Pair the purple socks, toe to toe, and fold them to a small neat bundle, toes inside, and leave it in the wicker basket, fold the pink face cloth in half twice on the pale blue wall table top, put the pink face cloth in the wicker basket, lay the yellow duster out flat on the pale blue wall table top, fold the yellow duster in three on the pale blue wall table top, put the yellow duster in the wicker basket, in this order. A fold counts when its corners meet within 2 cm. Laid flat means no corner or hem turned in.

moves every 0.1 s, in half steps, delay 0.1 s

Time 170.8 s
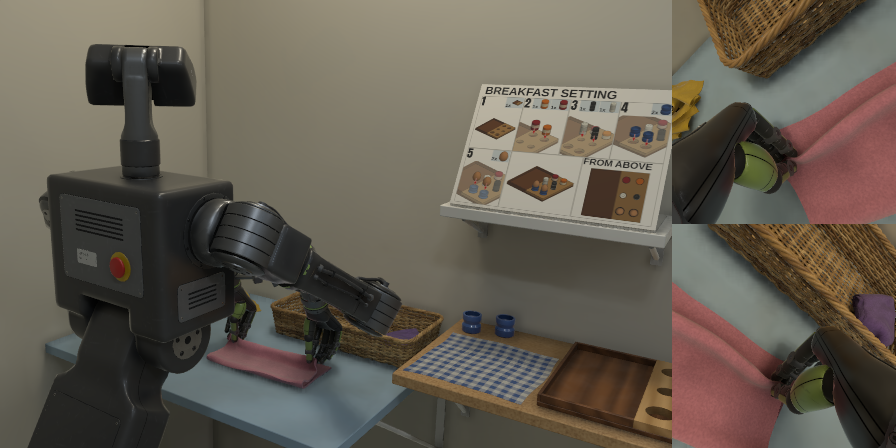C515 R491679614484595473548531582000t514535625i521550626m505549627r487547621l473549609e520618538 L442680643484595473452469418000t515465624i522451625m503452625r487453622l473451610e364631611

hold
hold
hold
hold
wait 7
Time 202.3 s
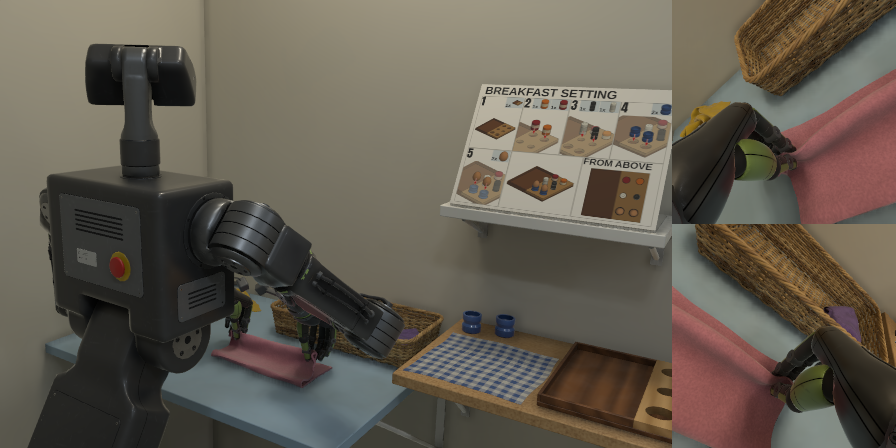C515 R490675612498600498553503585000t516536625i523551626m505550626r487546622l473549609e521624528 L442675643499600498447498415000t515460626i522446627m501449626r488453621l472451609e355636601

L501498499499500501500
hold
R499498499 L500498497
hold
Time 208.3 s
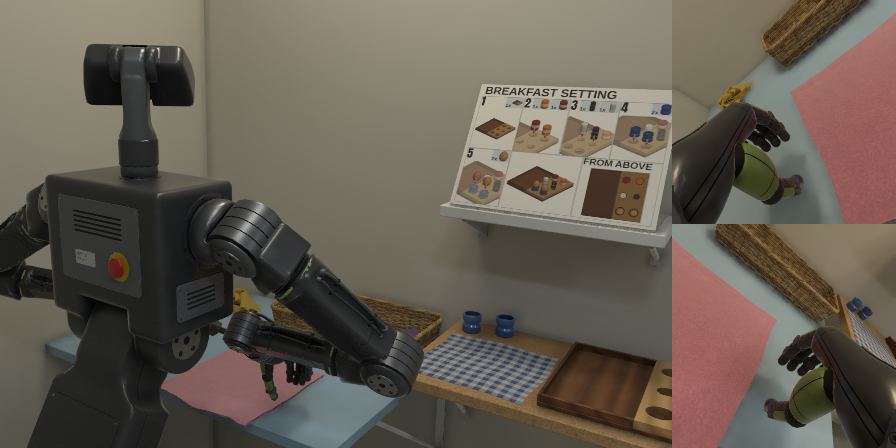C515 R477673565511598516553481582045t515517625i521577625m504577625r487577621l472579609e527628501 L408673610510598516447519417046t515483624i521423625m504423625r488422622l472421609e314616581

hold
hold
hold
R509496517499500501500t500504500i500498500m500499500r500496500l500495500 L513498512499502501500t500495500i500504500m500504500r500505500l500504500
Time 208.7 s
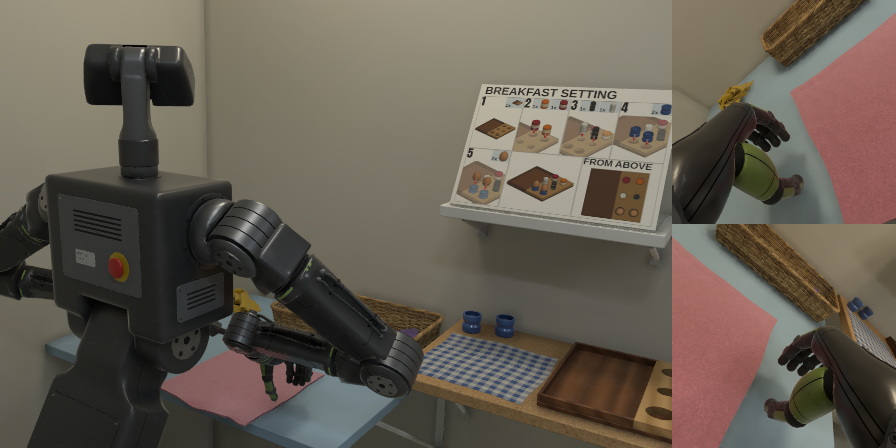C515 R477673565511598516553481582045t515517625i521577626m504577625r487577621l472579609e526628501 L408673610510598516447519417046t515483624i521423625m504423625r488422622l472421609e314616581

R516496536496502504500t501514498i500493499m500496499 L530498527496502504500
R522496553493502505500t500505500i500497500m500498500r500496500 L542498541493502505500m500504500e541532535
R526496564492502506500t501514497i500492499m500495499l500499500 L550498549493502505500t500497500m500500501e549534542
R526496570492502506500t499500500i500499500m500499500 L555498553492502506500t500491499i500504500m500501500
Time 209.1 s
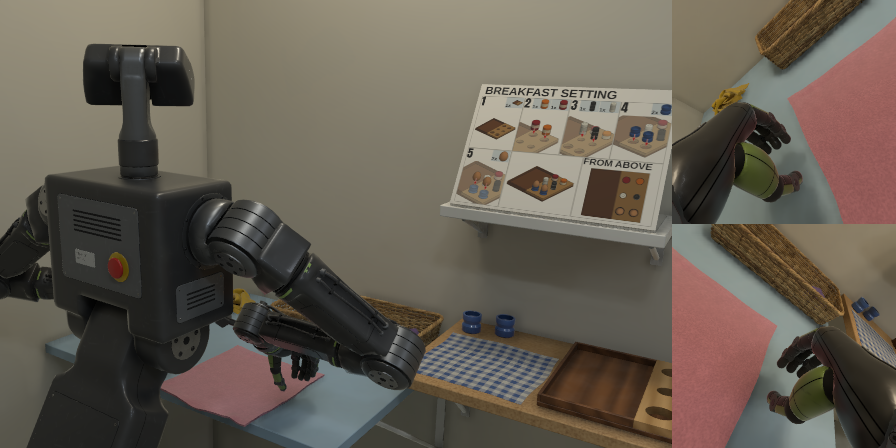C515 R481673575507599511555487582031t516526624i521572625m504574625r487573622l472575609e528626506 L417673617507599512445514418037t515479624i521427625m504427625r488427622l472425609e322623588

R524498568492502506500t499495500i500501500m500499500e503482544 L559498551490502505500t500498500i500501500
R525500574490502508500t499491502e501482550 L565498554490502505500t500502500
R524500581490500508500e497484551 L572498558492502506500m500501500
R524500581492500506500e491486551 L573500559492502506500
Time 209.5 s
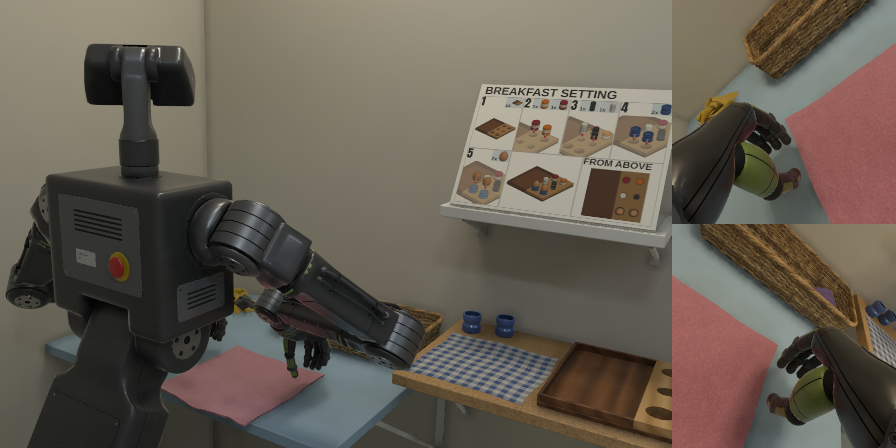C515 R487673592502600503556496582036t515522625i521572625m504573625r487573621l472575609e528622517 L431674629502600504443504418035t515477624i521428625m504427625r488427622l472425609e339632597

R522502577492502506500e487488550 L569502555492500506500
R517514559493502505500e485496538 L554514541493500505500
R510528536497500503500e485502522 L535526527
R505532515 L516532512500500500500
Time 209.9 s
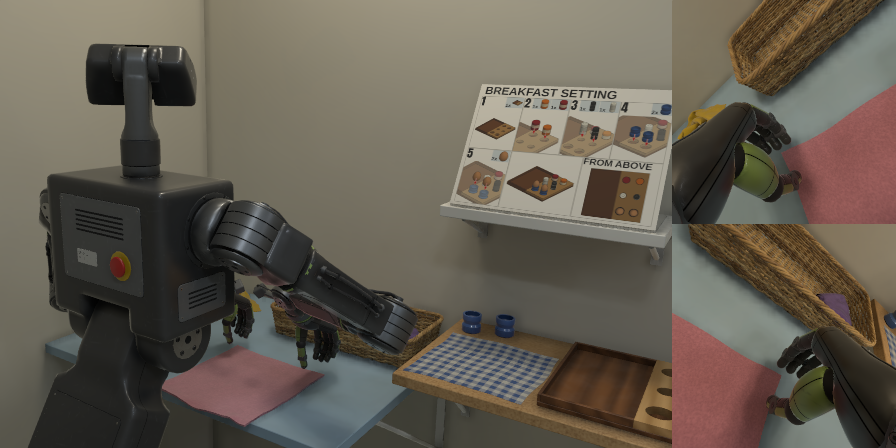C515 R491676605499600498557503582037t515521625i521572625m504573625r487573621l472575609e526621524 L443676638498600498443498418035t515478624i521428625m504428625r488427622l472425609e353634602

R500528503 L501528501
R500516497 L497516497
hold
hold
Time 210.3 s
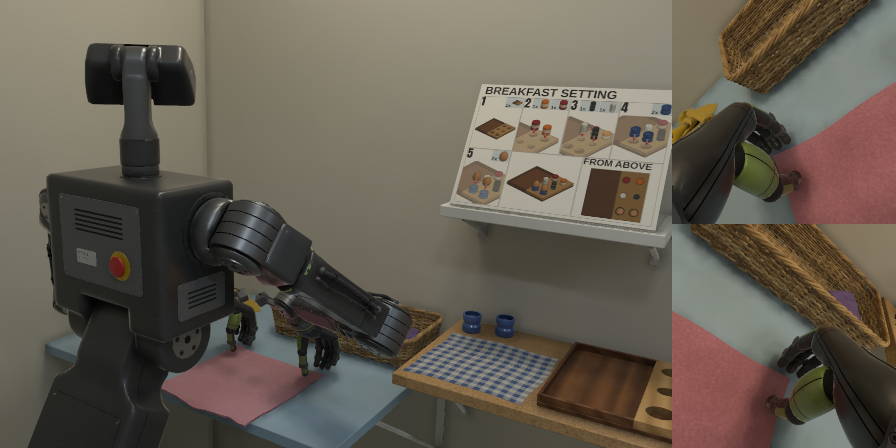C515 R491681606498600498557502582037t515521625i521572625m504573625r487573621l472575609e524622525 L444682639498600498443498418035t515478624i521428625m504428625r488427622l472425609e355636601

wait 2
L500498497
hold
R498496496 L498498496
hold
R500498497
hold
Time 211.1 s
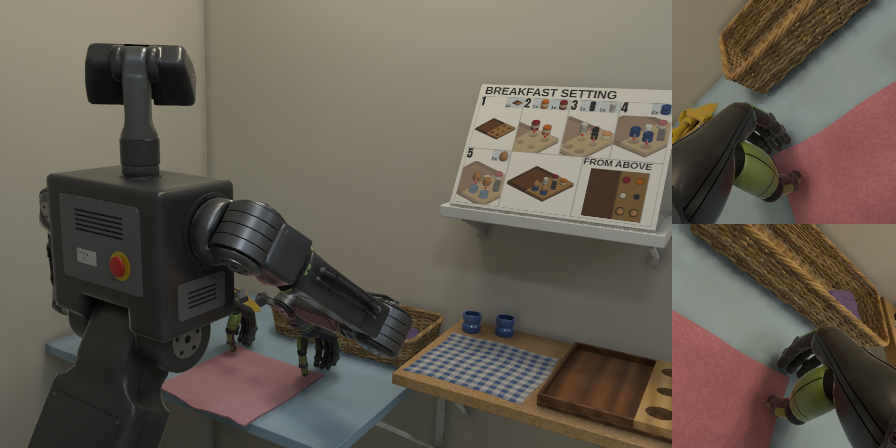C515 R491681606498600498557502582037t515521625i521572625m504573625r487573621l472575609e524622525 L444682639499600498443498418035t515478624i521428625m504428625r488427622l472425609e355636601

hold
R500506500 L500502500
R500512500497502500500 L500508500
R500512497 L500510500
R500508497500500500500 L500508500
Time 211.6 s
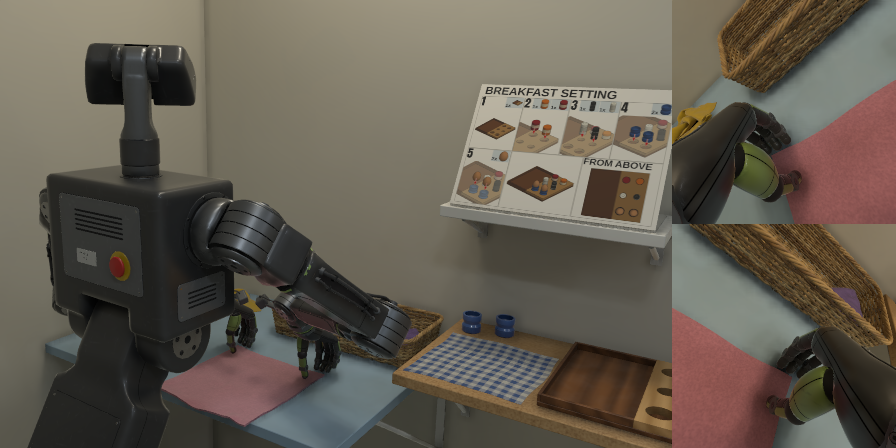C515 R491683606498600497558503582037t515521625i521572625m504573625r487573621l472575609e523623525 L444683639498600498443498418035t515478624i521428625m504428625r488427622l472425609e355636601

R499506499 L500506497
R499506499 L500506497
hold
Lt500500501
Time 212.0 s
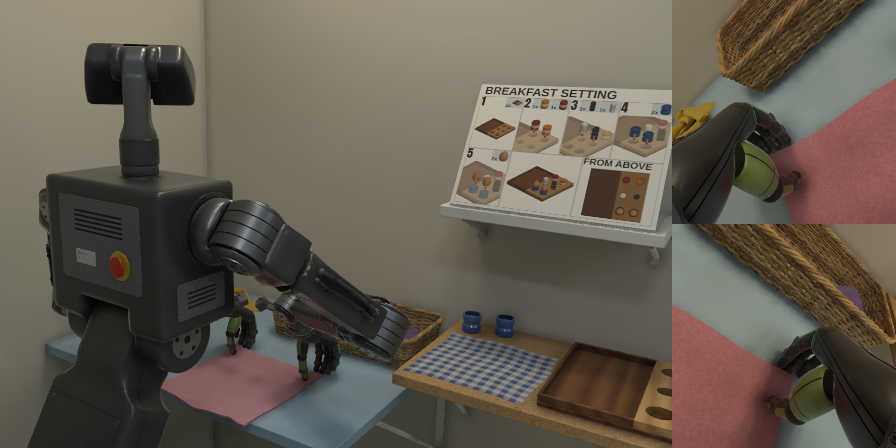C515 R491684606498600497558503582036t514521625i521572625m504573625r487573621l472575609e523624525 L444684639499600498443498418036t515479624i521428625m504428625r488427622l472425609e355636601

R501504499t501500499
Rm499499500 Lt500500501
R500506497m499499501
Rm499501501r500497500l500497500
R500504497t501506500i500498500m500501500r500495500l500495500
Rt501510499i500496500m500499500
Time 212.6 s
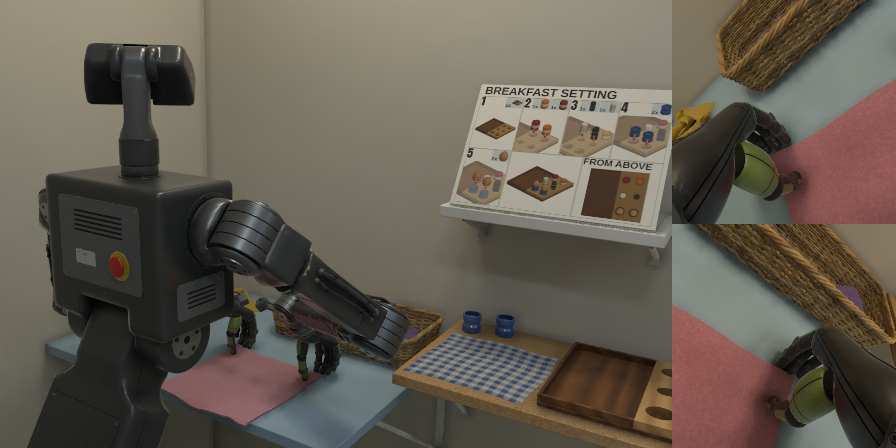C515 R491685606498600498557503582036t515521624i521572625m504572625r487571621l472573609e523624525 L444684639498600498443498418036t515479625i521428625m504428625r488427622l472425609e356636601

hold
Rt501506499r500498500l500498500 L497506497500500500500
Rt500502500i500498500m500498500r500498500l500498500
Rt500499501i500499500m500499500r500498500l500498500
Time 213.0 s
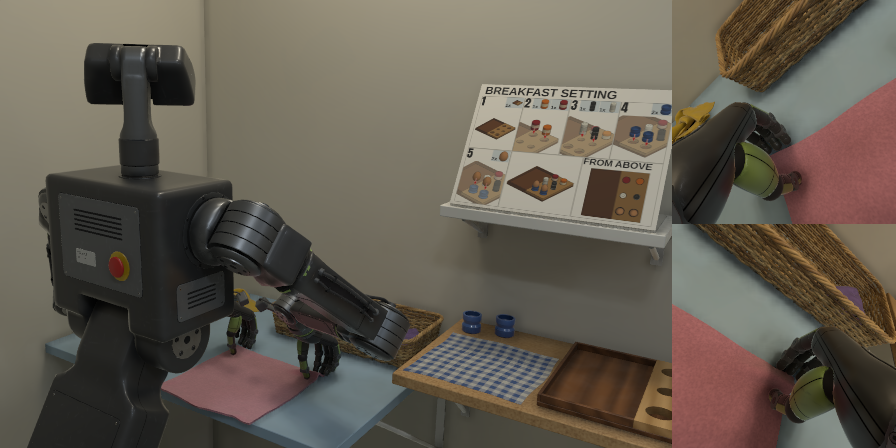C515 R491685606498600498557503582025t515529623i521569625m504570625r487566621l472569609e523624525 L444684639498600498443497418036t515479625i521428625m504428625r488427622l472425609e356636601

Rt500501500i500498500m500499500r500498500l500498500 L497506497500500500500t501494499i500504500m500504500r500505500l500506500
Rt501512497i500492498m500496499r500498500
Rt502524491i500486496m501492498l500498500 Li500504500m500504500r500505500l501505500
Rt503528489i499484495m501491498 Lt500496500i500504500m500504500r500505500l501505500
R500504500500502500500t502521491i499488496m500492498r500497500l501497500 Li500504500m500504500r500505500l500505500
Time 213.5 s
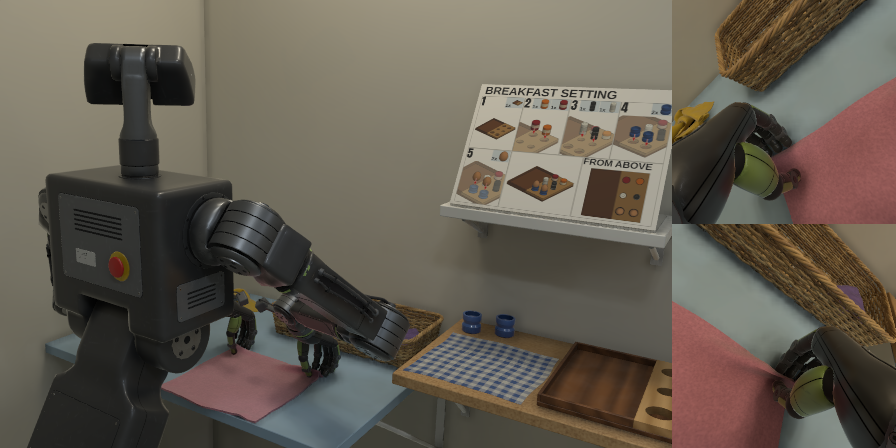C515 R491685606498600497557503582005t516542619i521560623m504564623r487564621l472566609e523624525 L444684639498600498442497418028t515476624i521432625m504432625r488433622l472431609e356636601

Ri499488496l501497500 Lt500496500i500504500m500504500r500505500l500505500
Rt502518492i500487496m500495499r500496500l500496500 Lt500495500i500504500m500504500r500505500l500505500
R501504499t503519491i500486496m500494499r500497500l500497500 Lt500495500i500504500m500504500r500505500l500505500
Ri500485496r500497500l500497500 Lt500495500i500504500m500504500r500505500l500505500
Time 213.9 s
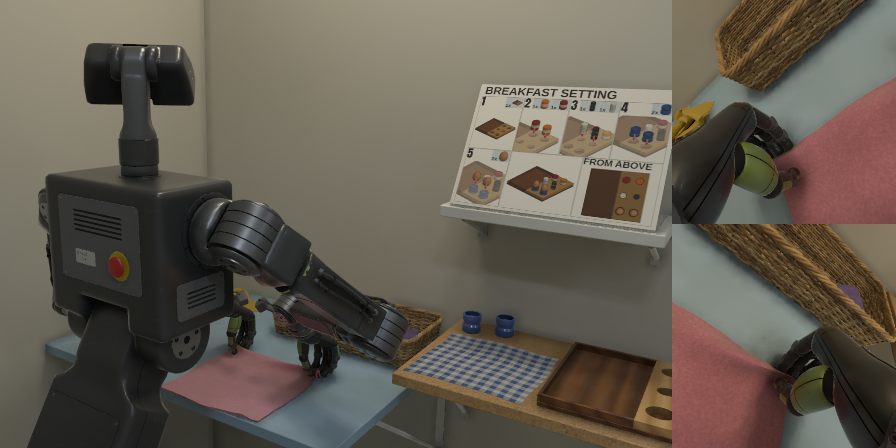C515 R491685606498600498558503581002t516544620i520561624m504560623r487560621l472562609e522624525 L444684639498600498442497418021t515473625i521438625m504438625r488440622l472438609e356636601

Rt503520490i500484495m500493498r500497500 Lt500494500i500504500m500504500r500506500l500505500
Rt503521490i500484494l500498500 L500504500t501493500i500504500m500504500r500506500l500505500
Ri499484494m501493498r500498500l500498500 Lt501498499i500505500m500504500r500506500l500505500
Rt502522489i499483494r500498500l500498500 L499506499i500505500m500505500r500506500l500505500
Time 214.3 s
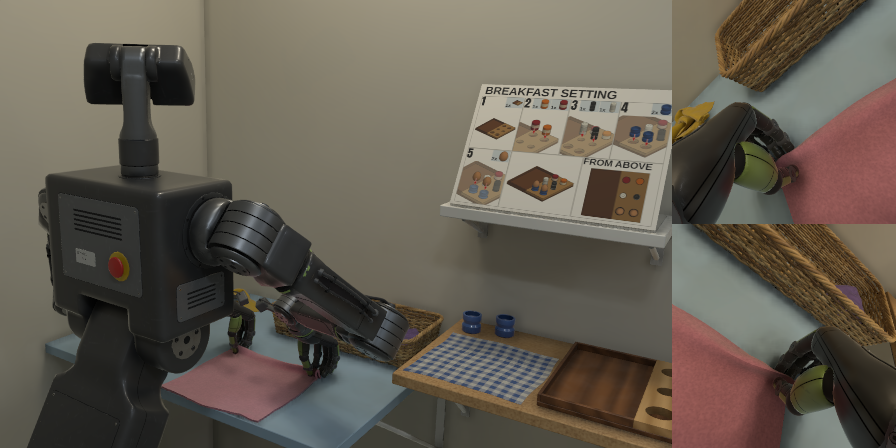C515 R491685606498600498558503581001t517544621i522560624m504559624r487557622l472560609e522624525 L444684639498600498443497418013t514470625i521442625m504442625r488446622l472444609e356636601

Rl500498500 Li500505500m500505500r500506500l500505500
R500504497t503523488m500492497 L499504499500502500500i500505500m500505500l501505500
Ri498482493r500499500l500499500 Li500506499m500505500
Rt502524488r500499500l500499500 L497506497500500500500i500506499m500505500
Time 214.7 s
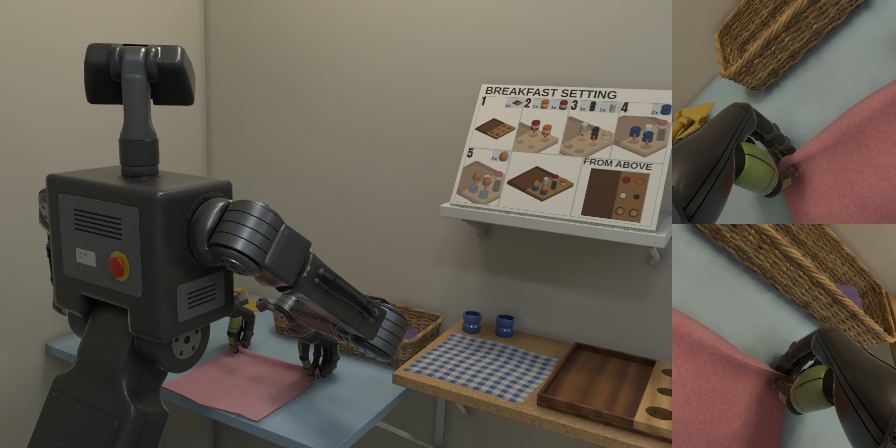C515 R491685606498600498558503581001t517543621i522560625m504558624r487556622l472557609e522624525 L444684639499600498442497419008t515471624i521447626m504448625r488453622l473450609e356636601

Li500506499m500505500l500501500
Rr500499500 Lt501486497i499508497m500503498
Ri500481493m501492497l500499500 Lt503473491i498515493m501506496
Lt505463484i498520490m501508494
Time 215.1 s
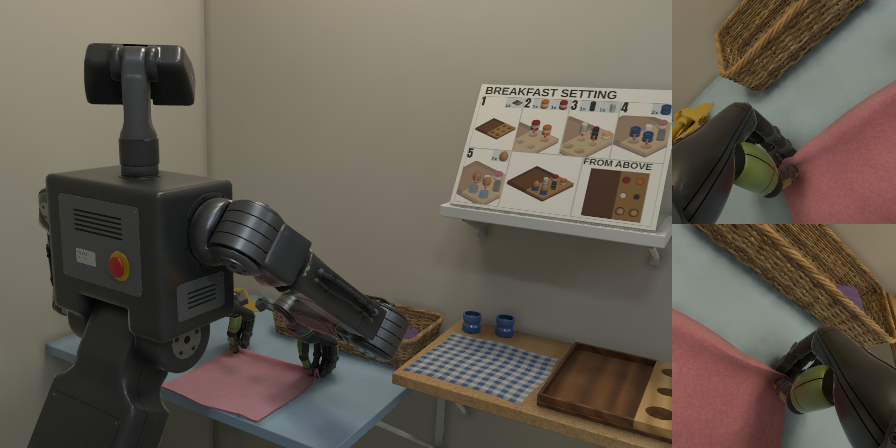C515 R491685606498600498558503581001t516544621i520560625m504558624r487555622l472557609e522624525 L444684639499600498442497419005t514470624i521449626m504452625r488453622l472451609e355636601

Rt503524488r500499500 Lt505465485
Rt503525487m500491496 Lm501508496
Ri499481492l500499500 L499504499i499521491m501509496
R500502497r500499500 L500502500t504468485
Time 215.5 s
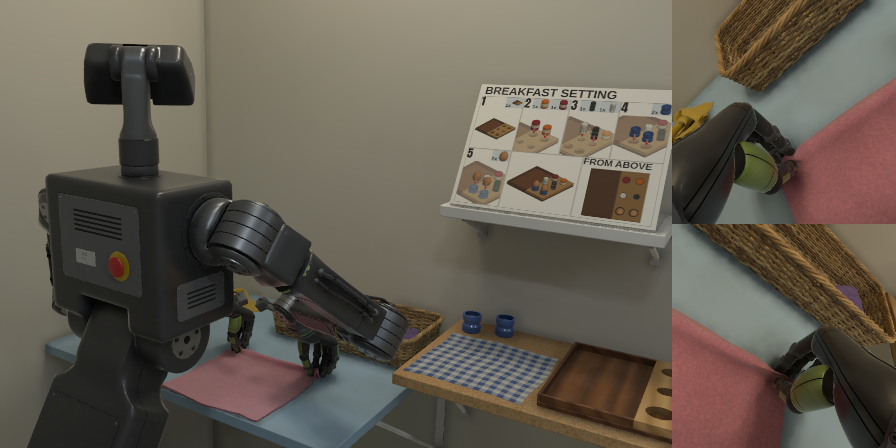C515 R491685606498600498558503581000t517543621i521560625m504558625r487554622l472556609e522624525 L444684639499600498442497419000t516465623i520449626m505451625r488453622l472451609e355636601

R504490504499498499500i499480492 L504490504i498522489m501510495
R508474512499496499500 L508476510500498503500t504467484i497522489m502510495
R512466522499496501500 L512468516500496503500
R517468526t502526487m501491496 L517470520500496500500
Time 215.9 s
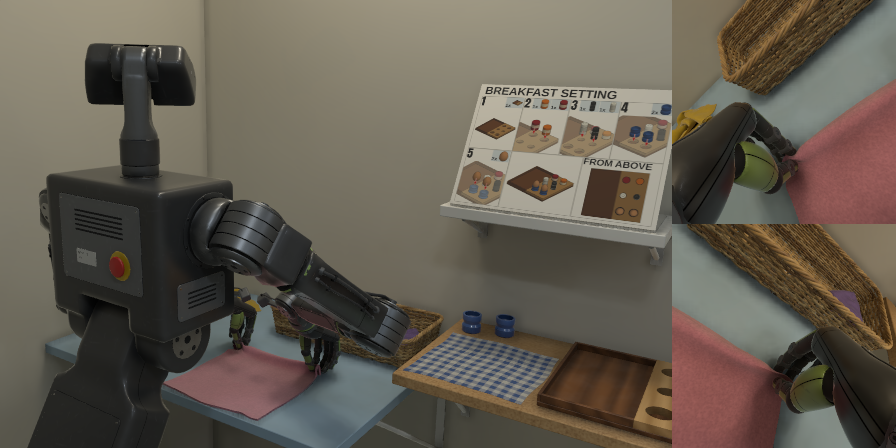C515 R492681608499600497557503582000t517544621i523559625m504558625r487553622l472555609e523623526 L445681641497600497443496418000t517465623i522449626m506452625r488453622l472451609e357636602

R521478530499498501500 L518480525500496500500
R521486533499496501500m500490496l500499500 L520486529499498501500t503467485
R523490532r500499500 L520490529499498501500
R521492527500498500500t502526486i497479492 L517494523
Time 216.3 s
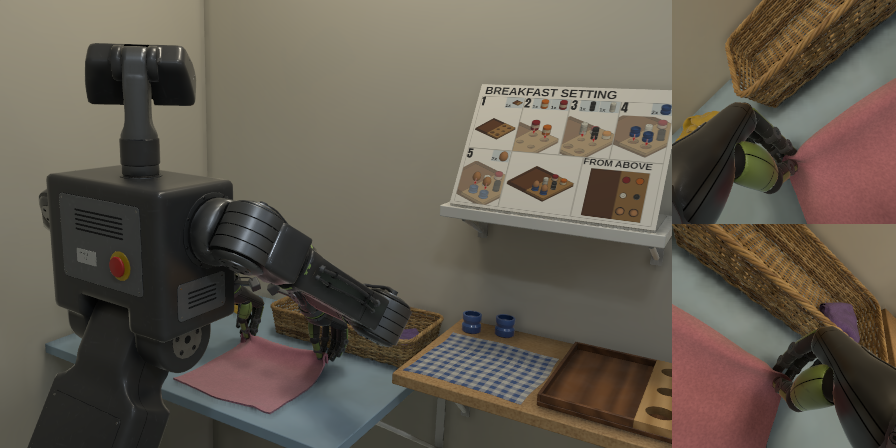C515 R498678616497600495555505583000t517544622i523559626m504558625r487553622l472554609e523619531 L450677648497600496445495417000t516464623i522449626m505452625r488453622l472451609e364634606

R511494515 L509496511500498500500t503467484
Rm501490496r500499500l500499500
R500498497t503527486i494482492m501489496 L499496499
Rr500499500
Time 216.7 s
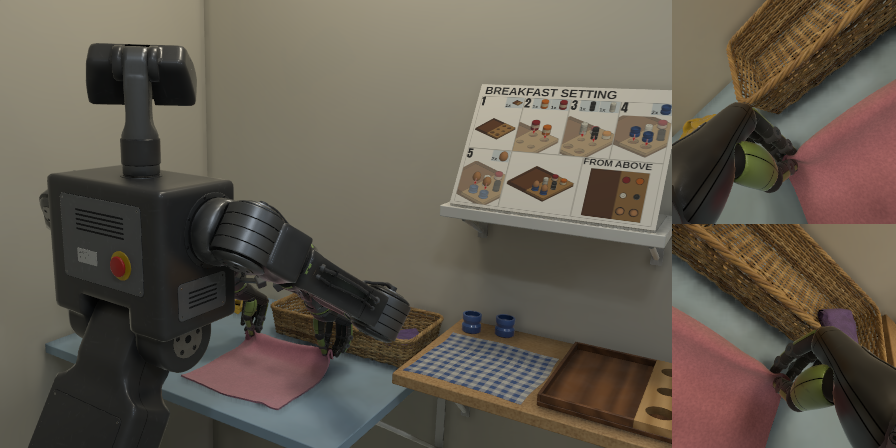C515 R499677618497600495554505584000t516544622i526556626m503557625r487552622l472554609e523618532 L451677649497600496446495416000t516464624i522449626m505452625r488453622l472451609e366634607

Ri494482492
Rt504527485i496480491m502489495r500499500l501499500
Ri498479491
hold
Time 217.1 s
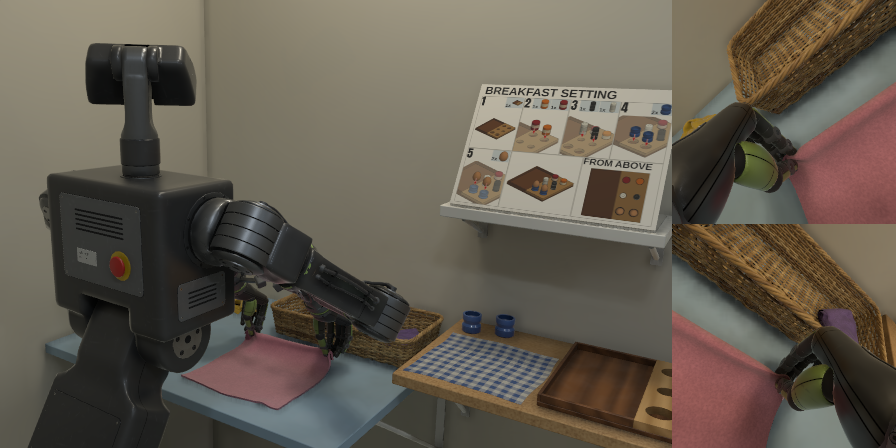C515 R499677618497600495554505584000t513545622i517558626m503557626r487551622l472553609e523618532 L451677649497600496446495416000t516464624i522449626m505452625r488453622l472451609e366634607

hold
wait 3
R497484489501500499500 L494486489501500499500
R489470479503500497500e514490494 L488472481504500498500
R482460473506500497500 L482460473506500497500
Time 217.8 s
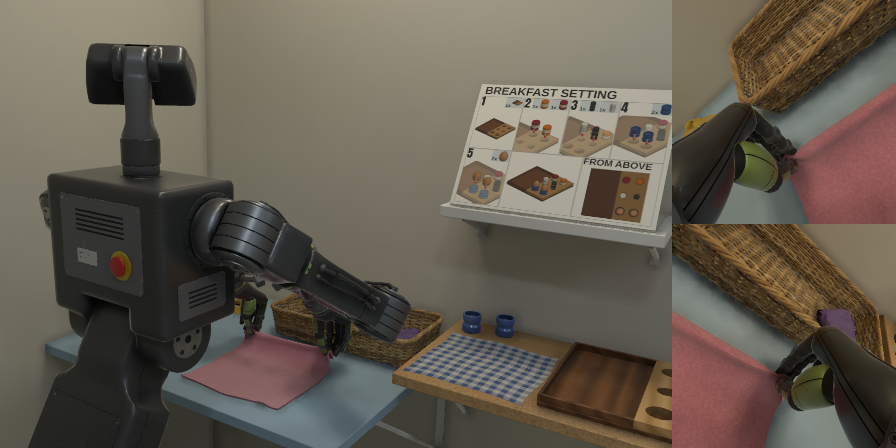C515 R499675617498600496554504584000t513545622i518558626m504557626r487550622l473552609e523618532 L451675648498600497446496416000t516464624i522449626m505452625r488453622l472451609e365634607

R479458467506500497500 L479456467506500497500
R476460461506500497500 L477458460506500497500
R471464455506498497500 L472464456506500497500
R469470450507500495500 L469470450506502497500
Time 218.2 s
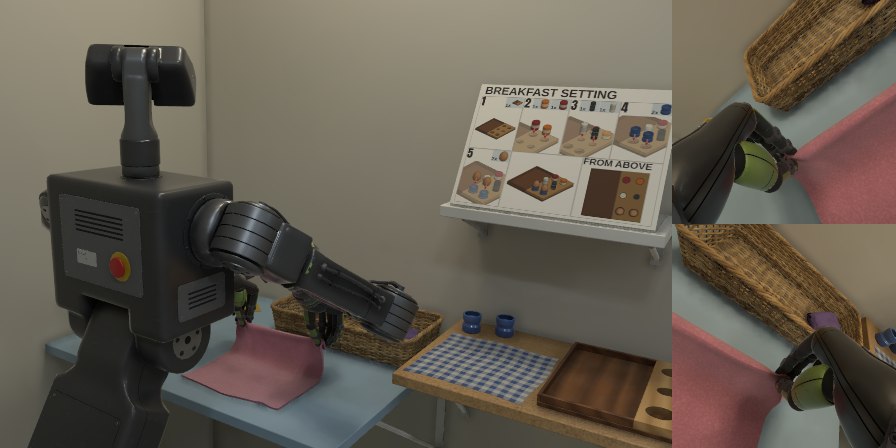C515 R493666610501600501554499584000t513545622i518558626m504557626r487550622l473552609e527617529 L446666641500600501446501416000t516464623i522449626m505452625r488453622l472451609e359634605

R470476453507500495500 L469474450507502495500
R476482461506500497500e505500491 L476480461
R485486472 L483488474503500497500e480494495
R491492486 L491494486e489494498
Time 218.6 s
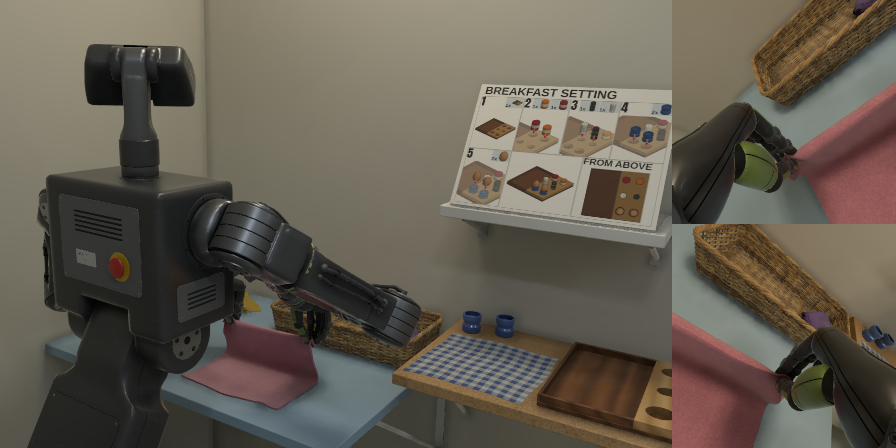C515 R487662602504600506554493584000t513545622i518558626m504557626r487550622l473552609e528618525 L440661633504600506446507416000t516464623i522449626m505452625r488453622l472451609e350634602

R497498494500500500500 Le497496500
hold
hold
hold
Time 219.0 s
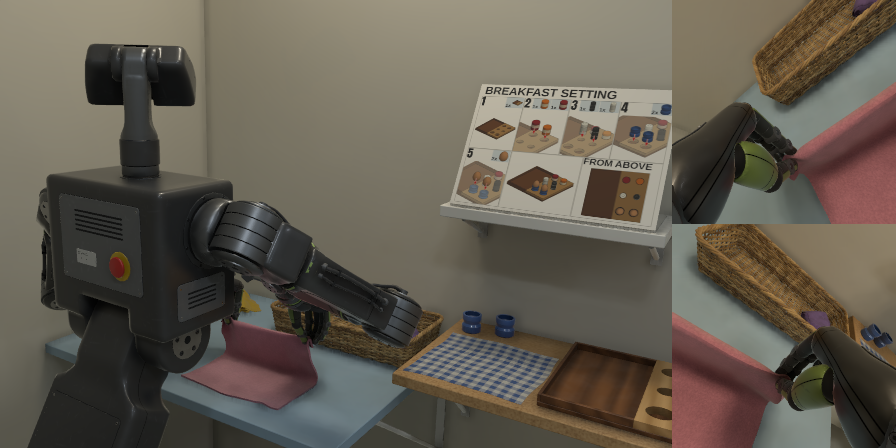C515 R487661601504600506554493584000t513545622i518558626m504557626r487550622l473552609e528618525 L439661632504600506446507416000t516464623i522449626m505452626r488453622l472451609e349633602

hold
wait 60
R488498481504498498500 L488500481504500498500
R476502461508498494500 L475502459508498497500
R468508446512498492500 L465508444511498494500
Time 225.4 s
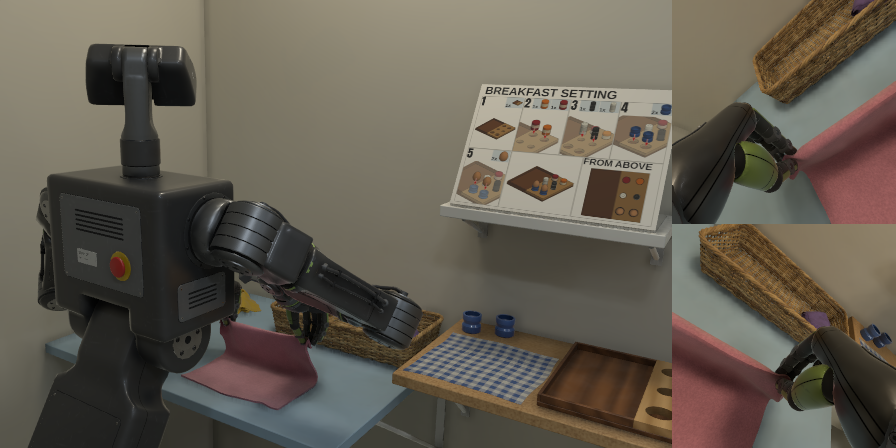C515 R485662598505600508554491584000t513545622i518558626m504557626r487550622l473552609e528618524 L437662629505600508446509416000t516464623i522449626m505452626r488453622l472451609e347633601

R465516441514498491500 L462516438512500492500
R466528445512500492500 L463528442514500494500
R470536453511500494500e485528478 L468536449512498492500
R476538461511498494500e488522481 L475538459510498492500
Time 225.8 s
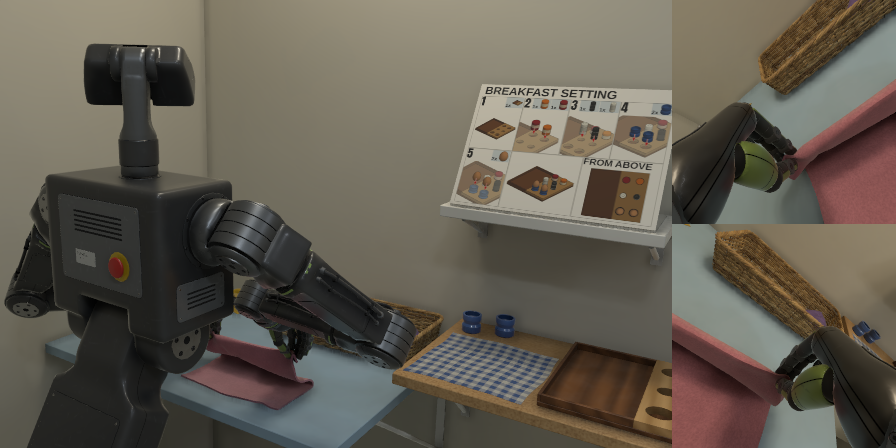C515 R477666587511598517552480583000t513545622i518558626m504557626r487550622l473552609e525625518 L429666617510598517448520417000t516463623i522448626m505452626r488453622l472451609e336633591

R481538467508498494500e488522481 L481536467508500494500
R485538472507500495500e486522482 L483536471508500497500
R488534478507500498500 L485536475507500498500
R491532481506500497500 L489532479506500497500
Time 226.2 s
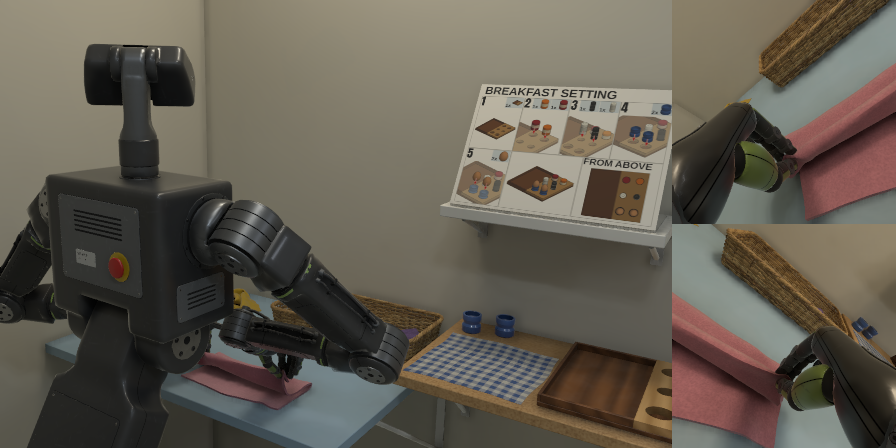C515 R473675581515596524550472582000t513545622i518558626m504558626r487550622l473552609e522630514 L425675611514596524449528418000t516463623i522448626m505452626r488453622l472451609e328633581

R492528482504500496500 L491526483504500496500e489496485
R495514490 L494516489
R498504496
hold
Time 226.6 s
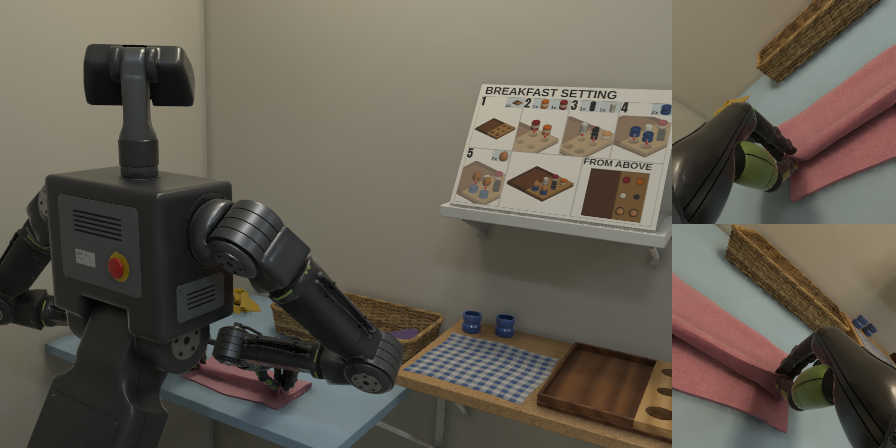C515 R472680578517595526549469581000t513545622i518558626m504558626r487550622l473552609e520633512 L423680608516595526450531419000t516463623i522448626m505452626r488453622l472451609e326632577

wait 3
R501498501 L500498500
L501498501
hold
L500498500
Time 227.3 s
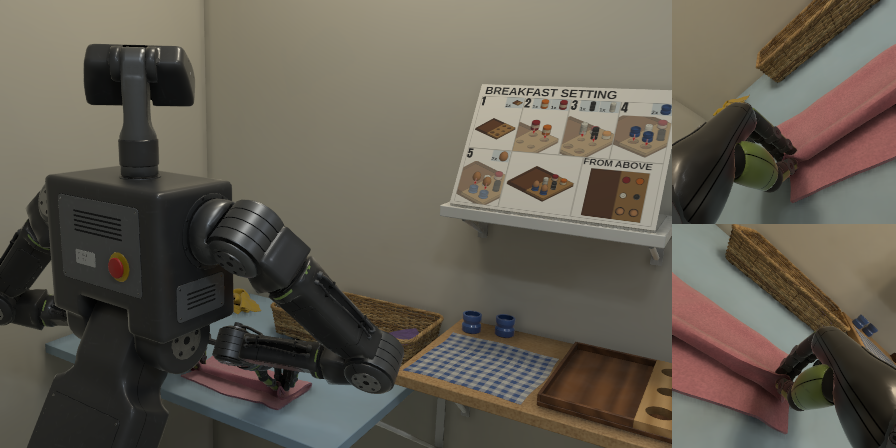C515 R472680579517595526549469581000t513545622i518558626m504558626r487550622l473552609e520633512 L423680608516595526450530419000t516463623i522448626m505452626r488453622l472451609e326632578

hold
hold
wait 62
R509484511499500501500 L506484508499498501500
R517468523496498504500 L512470519497498503500
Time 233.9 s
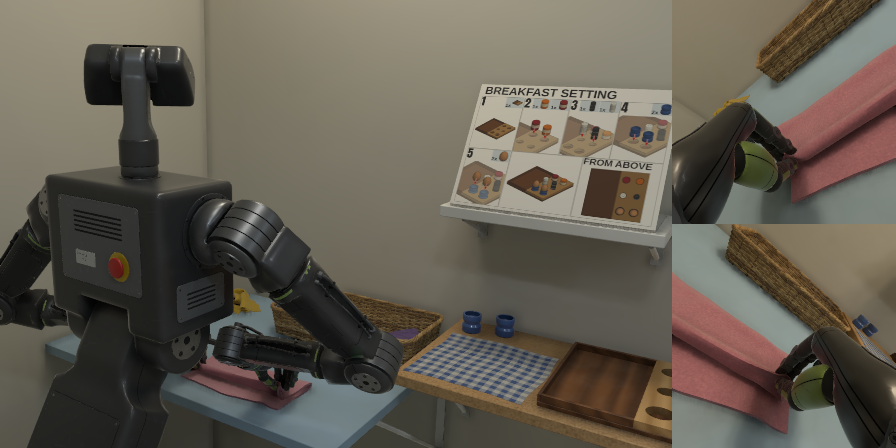C515 R472679579516595525549470581000t513545622i518558626m504558626r487550622l473552609e520633512 L423679609516595526450530419000t516463623i522448626m505452626r488453622l472451609e326632578

R520462532495496506500 L518462527494498503500
R523462534493496505500e522468520 L520460529493496505500
R523462534494496503500e522468523 L520462529493496505500
R521466533496496504500e518472519 L517468526494496503500
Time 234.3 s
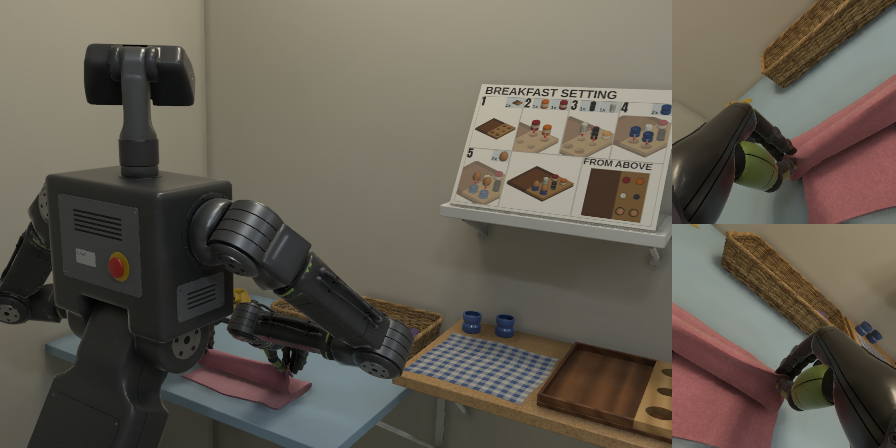C515 R476671586512597522549475584000t513545622i518558626m504558626r487550622l473552609e524627515 L427671614512597522451525416000t516463623i522448626m505452626r488453622l472451609e331634583

R512480519 L511482515
R504496504500498500500 L503494503
R494514489503498497500 L492514488504498498500
R488528478507500495500 L485530478507498495500
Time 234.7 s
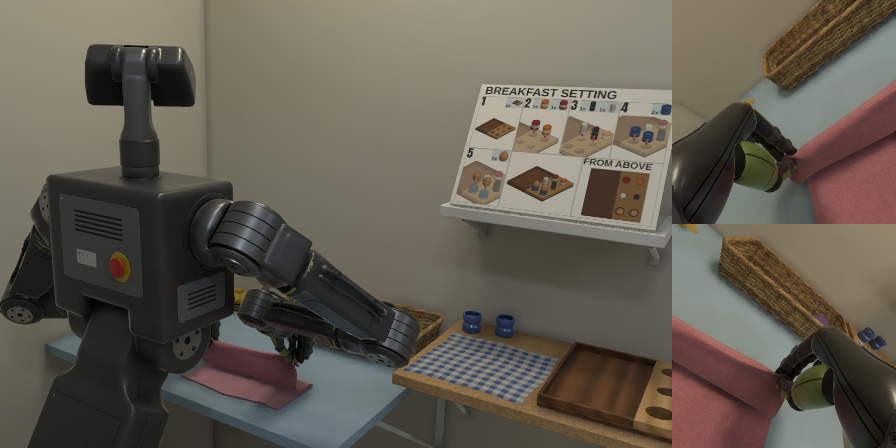C515 R479669590511597521547477585000t513545622i518558626m504557626r487550622l473552609e527624517 L429669617511597520453523415000t516463623i522448626m505452626r488453622l472451609e335635586

R485536475508500497500 L483536474507500495500
R485536478508500497500 L486534477508500497500
R488532481507500495500 L488532481508500497500
R491526483506500497500e490512493 L491526483e487494485
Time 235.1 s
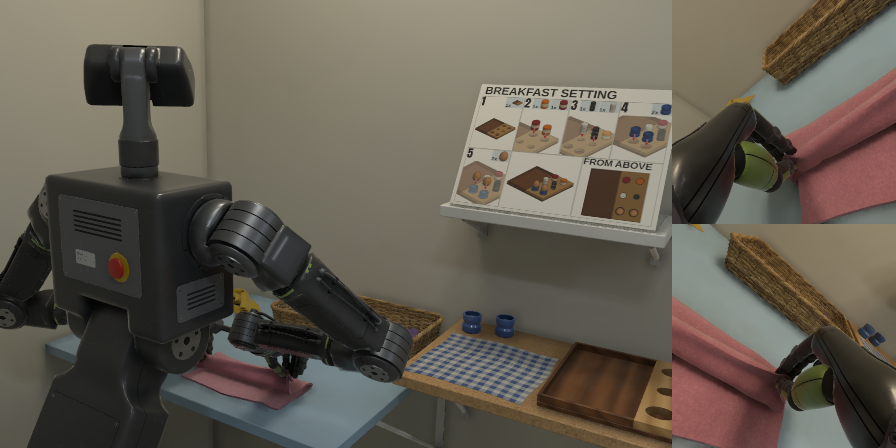C515 R475677585514596526546471584000t513545622i518558626m504558626r487550622l473552609e524628514 L426677613514596526454529416000t516463623i522448626m505452626r488453622l472451609e330635580

R495514490 L494514489
R498504496 L498504496501500499500
hold
hold
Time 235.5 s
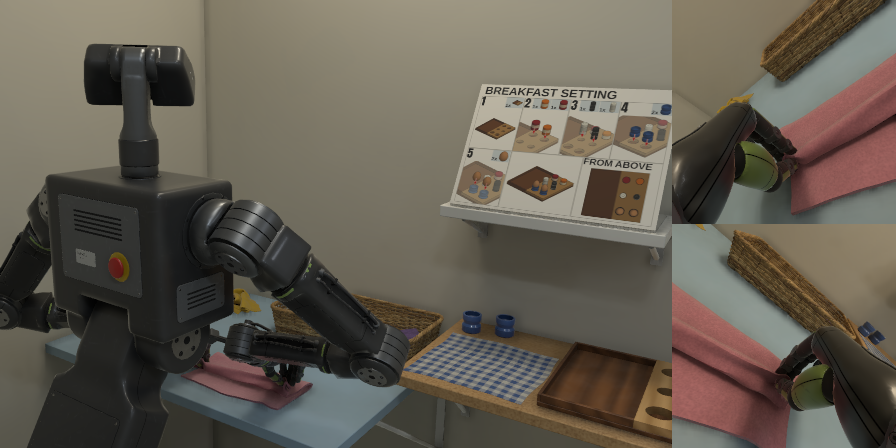C515 R474679584515595527546469583000t513545622i518558626m504558626r487550622l473552609e522630513 L425680611515595527454531417000t516463623i522448626m505452626r488453622l472451609e329634577

hold
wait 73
R509482511496500502500 L508482512497500503500
R517466523493502505500 L517464526493500505500
R524456533490502505500 L524454539489502506500
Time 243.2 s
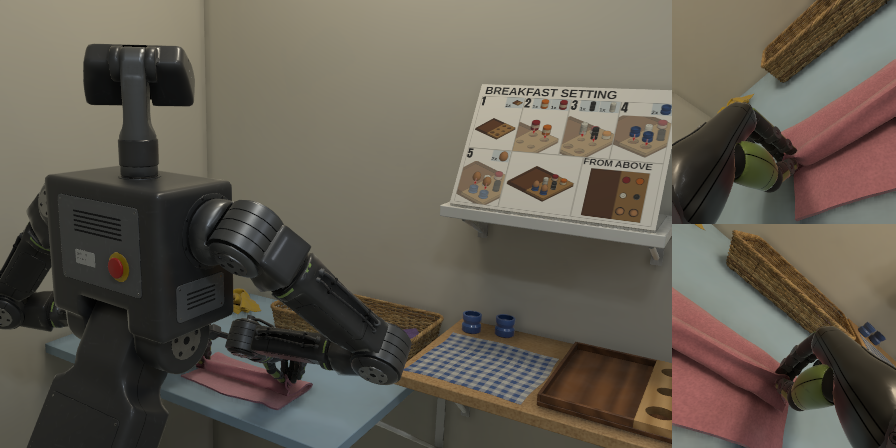C515 R476677585514596526547471584000t513545622i518558626m504557626r487550622l473552609e523629513 L426677613514596526454529416000t516463623i522448626m505452626r488453622l472451609e329635578

R527452538487500505500 L529450543488502508500
R530454544486500506500e520460532 L532452548488502508500
R532460548485502508500e519460533 L534460552485502508500
R534468552485502511500e514464532 L535468556485500508500
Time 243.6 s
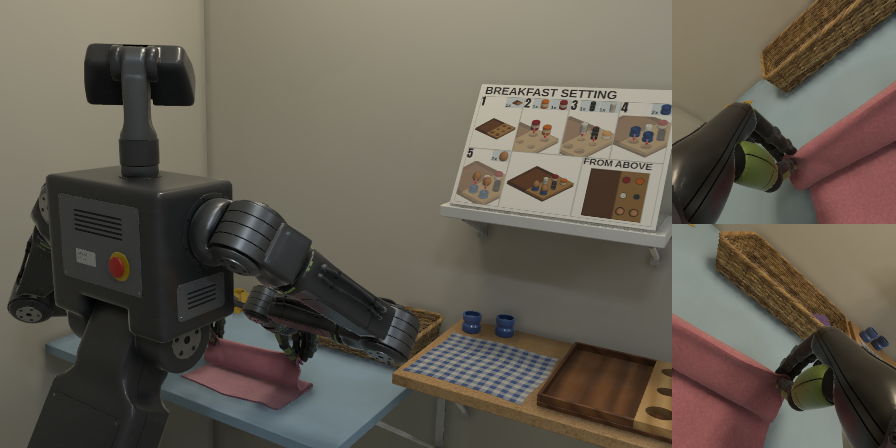C515 R482668594509598516549481585000t513545622i518558626m504557626r487550622l473552609e527622519 L432668623509598516451518415000t516463623i522448626m505452626r488453622l472451609e338635589

R533474549486502509500 L534474552486500509500
R520480526 L518480527
R501490499 L500488497500500500500
R483502471507498495500 L482500470507500495500
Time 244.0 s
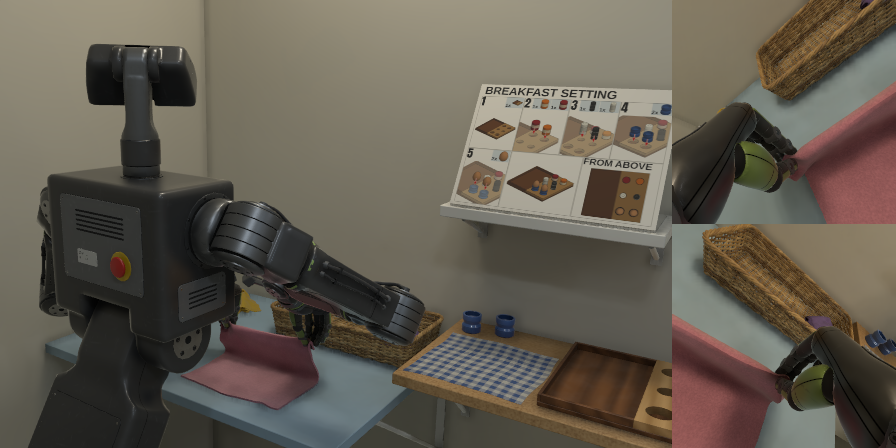C515 R487663602504600508550491586000t513545622i518558626m504557626r487550622l473552609e529616524 L438663631504600508450509414000t516463623i522448626m505452626r488453622l472451609e349635599

R474512454512498492500 L468510452512498492500
R471522452515498492500 L466524448512498492500
R472532456512498492500e489526476 L471532452512498492500e453496457
R476536461511500494500e488526481 L475536459512498492500
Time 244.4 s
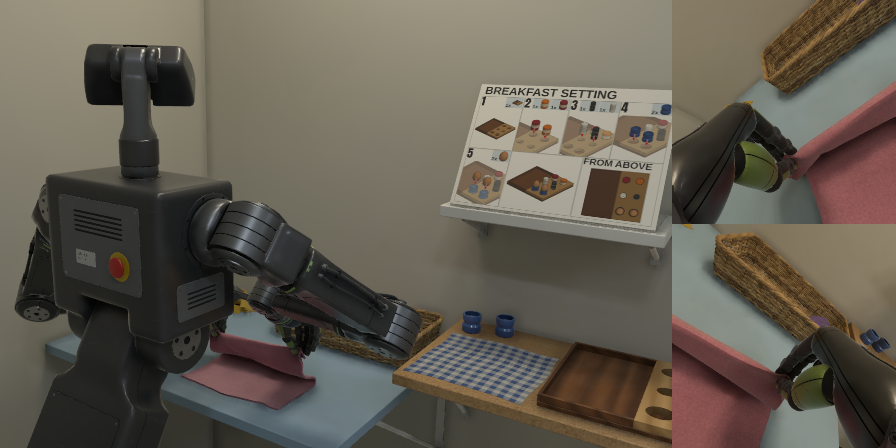C515 R481667594509598517548481586000t513545622i518558626m504557626r487550622l473552609e528621520 L432667622509598516452518414000t516463623i522448626m505452626r488453622l472451609e340636591

R479536467511500494500 L479536464511500494500
R482536470510500495500 L480536468508500497500
R483534471508500497500 L482534473508500497500
R485530475506500497500 L485530475507500495500
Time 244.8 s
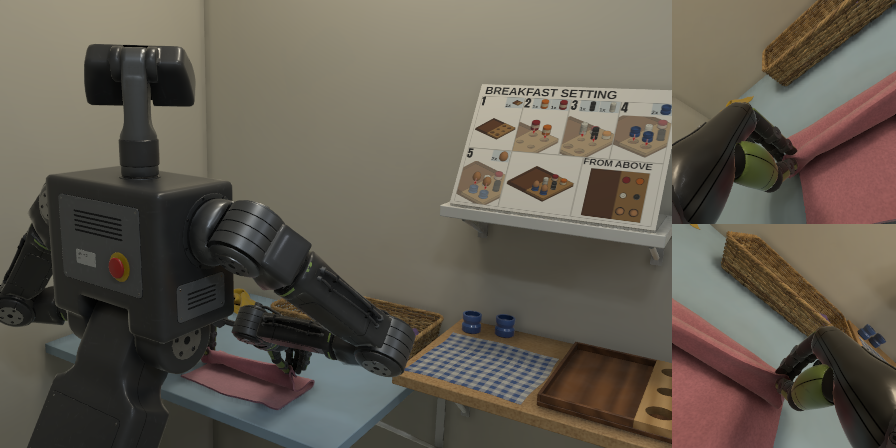C515 R477675587513596524547472584000t513545622i518558626m504557626r487550622l473552609e525627515 L427675615513596524454527416000t516463623i522448626m505452626r488453622l472451609e332635583

R488526481506500497500 L488526478506500497500
R494514489 L492516488
L498504496
R501500499
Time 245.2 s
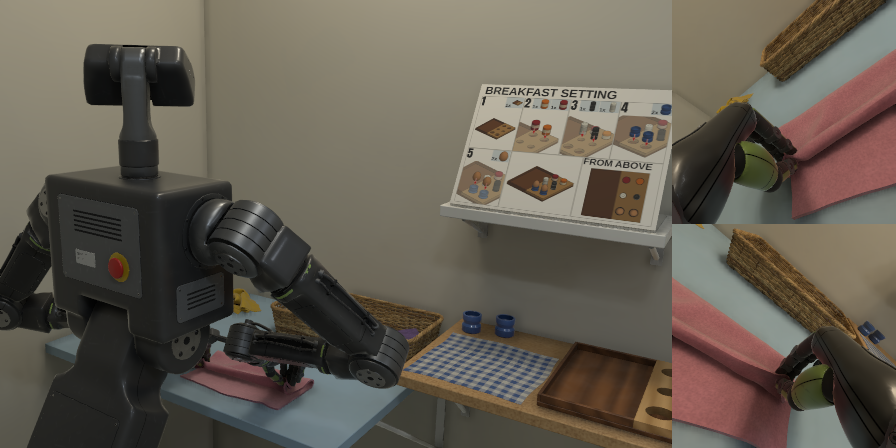C515 R475680584515595527547469583000t513545622i518558626m504557626r487550622l473552609e522630513 L425680612515595527454531417000t516463623i522448626m505452626r488453622l472451609e329635577

hold
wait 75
Lt503468485
R500496497t505522489i502482493m501492496r500503501l499503501 L500498497t502474489i497518492m500507496r499497500l499497500
R498496496t503501498i502498497m500504498r500509501l499510501 L498496496t500493497i499500498m499491499r499486502l498487502
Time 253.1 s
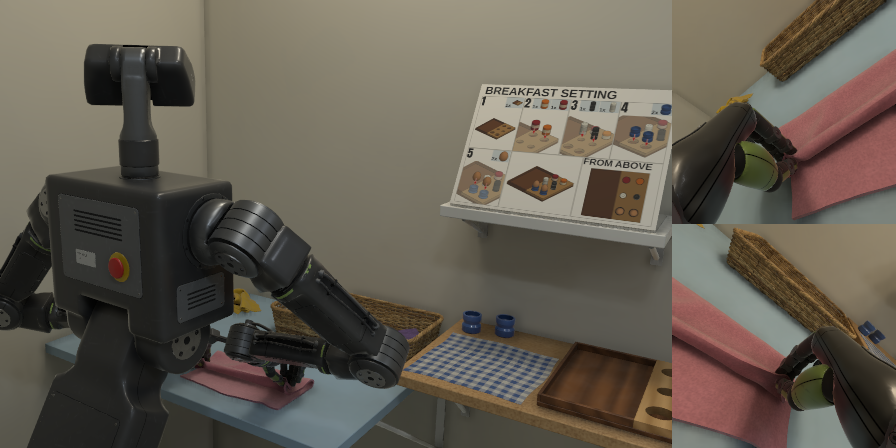C515 R475680584515595527547469583000t513545622i518558626m504557626r487550622l473552609e522630512 L425680612515595527454531417000t516463623i522448626m505452626r488453622l472451609e329635577

R497496494t502479502i502513499m500512499r500519501l499522501 L497496494t499515501i499481500m500479500r499476501l499475501
R497496494t501472502i501516499m500517499r500522500l500522500 L497496494t499521501i499478499m500475501r500476500l501475499
R497496494t501471502i501518500m500516500r500514499 L498494496t499524501i498480498m501482499r501483499l502484498
R500494494t500486500i500509500m500509500r500509499l501508499 L498494496t499512500i499489499m500489499r501491498l501492499
